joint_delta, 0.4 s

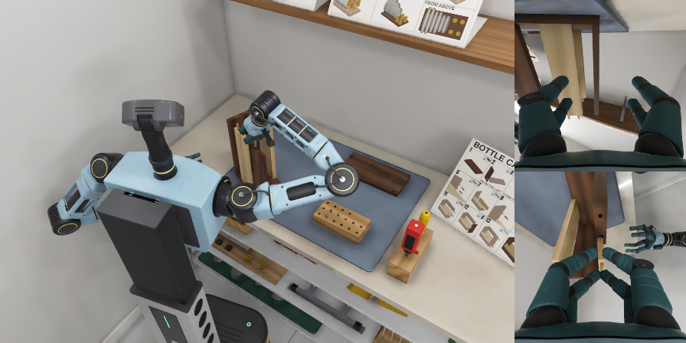R joints 109 68 -69 133 -67 84 110, 359 -136 332, 31 39 -87, -79 61 0, 4, tips 19 -10 131, 19 10 131, -19 7 130, -19 -6 130. L joints -41 40 -17 140 -120 -5 46, 364 89 117, 81 -59 0, 59 81 0, 86, tips 19 51 131, 19 -51 131, -19 -51 131, -19 51 131. Torso joints 714. Base. Camera -655 -645 1291, 63 32 -71, 37 -92 -8

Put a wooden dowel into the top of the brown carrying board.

R497504497522481496507496t500504499i502494497m500496499r500504499 L500499500500500501500501t500500500i500500500m500499500r500500500 B500500500
